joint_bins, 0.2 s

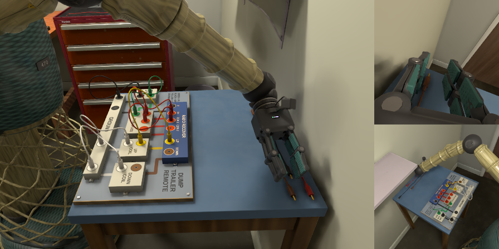R joints 113 5 31 76 76 87 134, 951 -224 64, 35 -85 -40, -92 -38 0, 36. Torso joints 513. Camera 850 -690 493, -21 79 -58, 97 23 -3

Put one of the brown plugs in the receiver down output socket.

117 121 125 109 133 139 127 82 128
